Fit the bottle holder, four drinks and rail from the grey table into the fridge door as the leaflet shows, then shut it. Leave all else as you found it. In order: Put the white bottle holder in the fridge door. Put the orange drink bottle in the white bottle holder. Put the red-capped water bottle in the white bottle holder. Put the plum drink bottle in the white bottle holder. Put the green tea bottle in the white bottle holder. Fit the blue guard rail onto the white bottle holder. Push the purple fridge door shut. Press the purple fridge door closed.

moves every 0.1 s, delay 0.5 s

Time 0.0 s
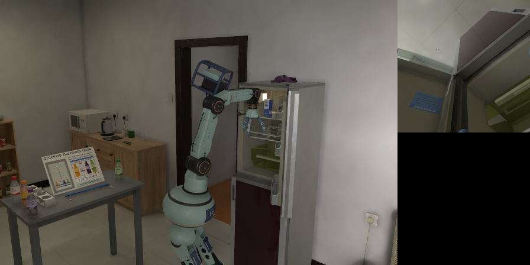C513 R587615797500600500542500591142t500418647i571541647m429541647e520564744

hold
B499500502
B497501508
B493502516
B489503524
B485504531
B482504539
B480505545
B477506552
B474506559
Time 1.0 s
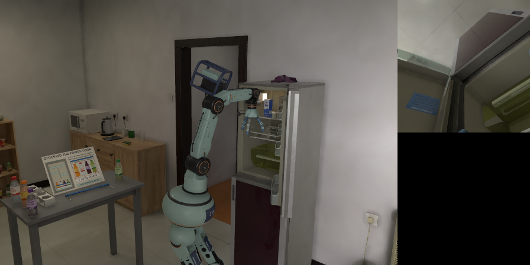C513 R585615800500600500540500592142t500418647i571541647m429541647e519564745

B471506564
B468507569
B467507573
B466507575
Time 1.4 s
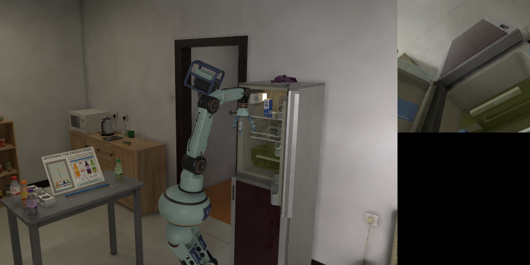C513 R573615812500600500531500595142t500418647i571541647m429541647e511564751

B464507579
B463508581
B463508582
B463508583
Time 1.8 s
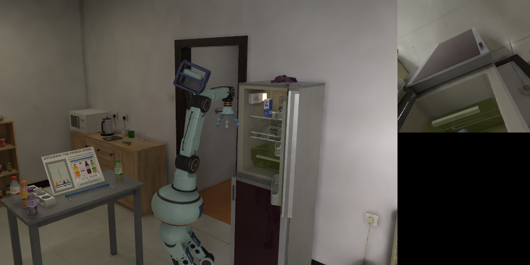C513 R544615833500600500511500599142t500418647i571541647m429541647e498564761

B463507582
B464507580
B464507580
B466508576
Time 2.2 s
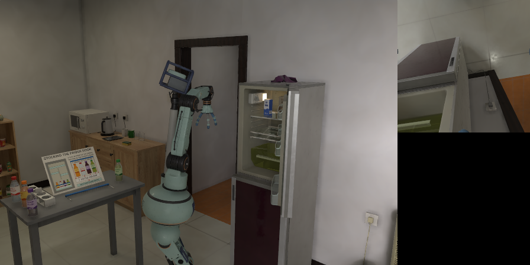C513 R512615848500600500490500599142t500418647i571541647m429541647e479564768

B466508574
B469507568
B471506565
B473506561
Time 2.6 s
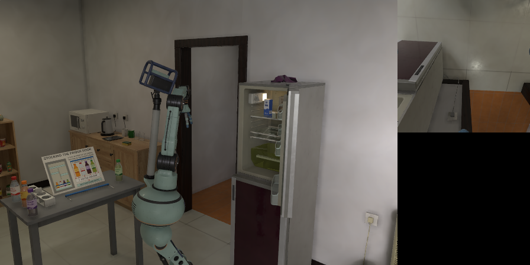C513 R469615856500600500465500594142t500418647i571541647m429541647e458564770

B475506555
B479505547
B482504540
B485504534
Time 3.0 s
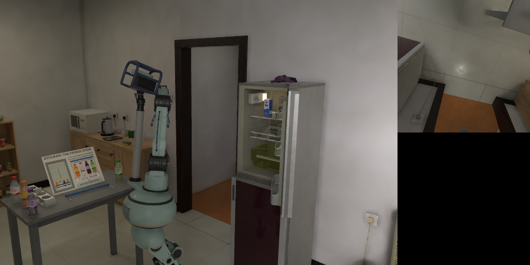C513 R426615854500600500443500582142t500418647i571541647m429541647e439564768

B488503526
B492502518
B496501510
B499501505
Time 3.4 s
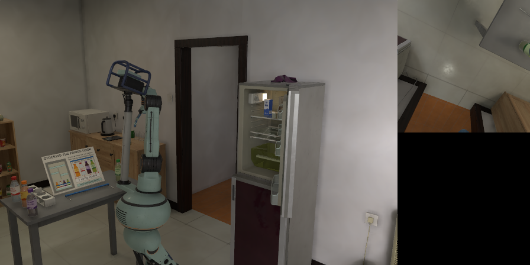C513 R398615845500600500430500571142t500418647i571541647m429541647e425564764

B500503506
B500506513
B500510521
B499514529
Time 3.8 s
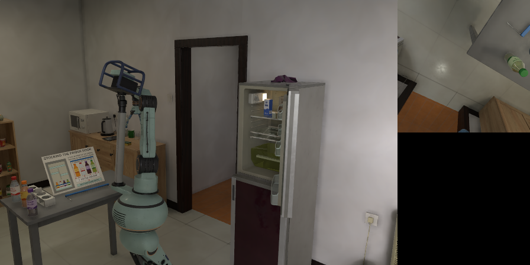C513 R385615840500600500424500565142t500418647i571541647m429541647e419564760

B499518537
B499521544
B499523551
B499526556
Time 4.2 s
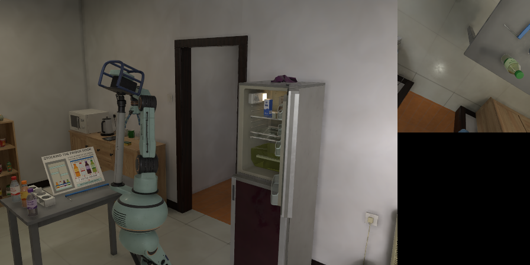C513 R382615840500600500422500563142t500418647i571541647m429541647e417564761

B499528561
B499531568
B498533572
B498535575
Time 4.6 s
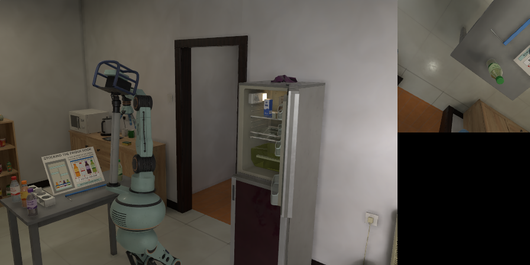C513 R365615839500600500416500554142t500418647i571541647m429541647e409564765

B498536577
B498537579
B497538581
B497538583
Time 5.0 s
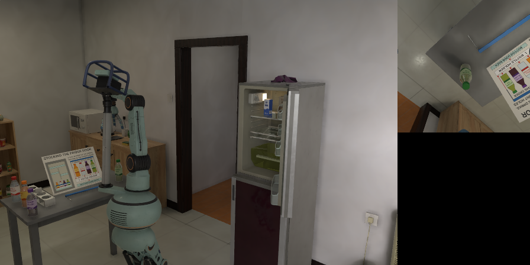C513 R338615834500600500407500538142t500418647i571541647m429541647e395564769

B498538583
B498537581
B498537580
B498536578
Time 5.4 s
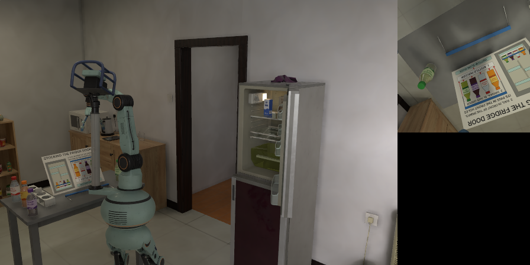C513 R305615821500600500401500515142t500418647i571541647m429541647e376564771

B498535575
B498533570
B498531566
B499528561
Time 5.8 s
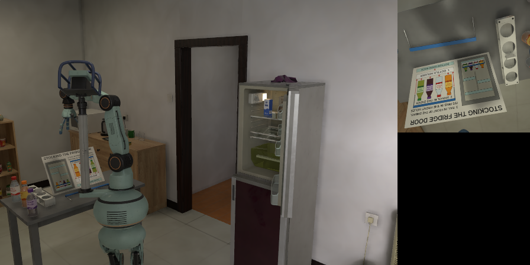C513 R275615799500600500400500490142t500418647i571541647m429541647e356564768

B499525555
B499523549
B499519542
B500516535
